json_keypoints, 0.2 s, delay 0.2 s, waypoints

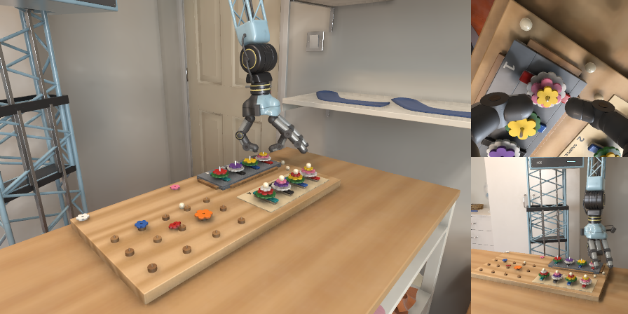R 697 163 72, 8 -1 -100, 100 3 8, 32, tips 0 -29 158, 30 124 157, 0 26 160, -30 124 157. Camera 895 -757 373, -28 90 -32, 95 30 -1
{"arm": {"points": [687.8, 163.9, 191.8, 671.5, 161.8, 70.1, 723.4, 163.5, 74.2], "thumb": [0.0, -28.9, 157.9], "index": [30.3, 123.8, 157.4], "middle": [0.0, 26.4, 160.0], "ring": [-30.3, 124.0, 157.2]}}

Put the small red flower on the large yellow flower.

{"arm": {"points": [675.4, 114.6, 207.6, 658.9, 116.0, 85.8, 710.7, 106.3, 90.2], "thumb": [0.0, -28.4, 158.2], "index": [30.3, 123.8, 157.2], "middle": [0.0, 25.7, 159.9], "ring": [-30.3, 123.8, 157.0]}}
